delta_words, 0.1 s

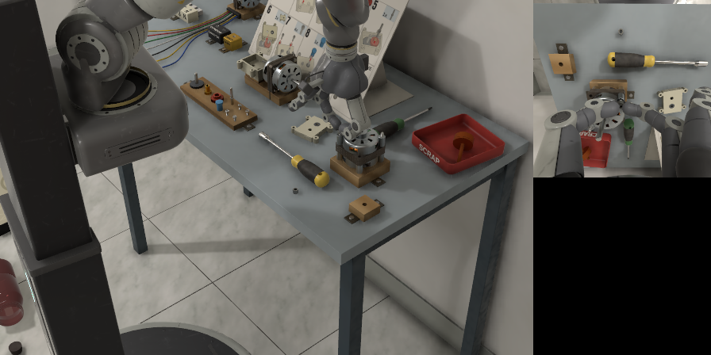R 113 944 1332, 0 100 0, -57 0 82, 4, tips 0 -17 158, 30 119 162, 0 10 160, -30 121 160. Camera 1046, -2 62 78, 100 4 0

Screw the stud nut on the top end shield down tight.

R down 1 cw 26 close 4t500503498i500501499m500495497r500496503
